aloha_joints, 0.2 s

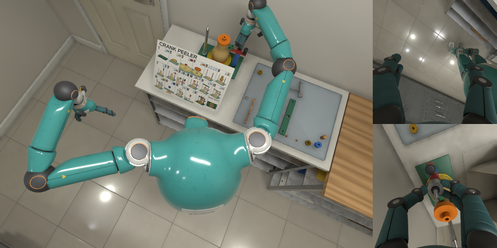R joints 102 55 -72 53 -83 102 66, 593 -308 225, -2 2 -100, -70 72 3, 22, tips 0 -20 145, 12 19 147, -12 18 146. L joints 105 127 -70 127 -60 104 -63, 232 430 277, 0 0 -100, 0 -100 0, 126, tips 0 75 145, 12 -74 147, -12 -74 147. Torso joints 476. Base. Camera -115 61 1131, 30 -3 -95, -10 -100 0
[1.825, 2.221, -1.225, 2.219, -1.043, 1.807, -1.099, 1.00, 0.000, 0.075, 0.145, 0.012, -0.074, 0.147, -0.012, -0.074, 0.147, 1.773, 0.962, -1.249, 0.917, -1.447, 1.784, 1.158, 0.17, 0.000, -0.020, 0.145, 0.012, 0.019, 0.147, -0.012, 0.018, 0.146, 0.476, 0.000, 0.000, 0.000]

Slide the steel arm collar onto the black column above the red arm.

[1.825, 2.221, -1.225, 2.219, -1.043, 1.807, -1.099, 1.00, 0.000, 0.075, 0.145, 0.012, -0.074, 0.147, -0.012, -0.074, 0.147, 1.765, 0.964, -1.249, 0.924, -1.447, 1.777, 1.161, 0.06, 0.000, -0.002, 0.137, 0.012, 0.002, 0.141, -0.012, 0.003, 0.140, 0.477, 0.000, 0.000, 0.000]
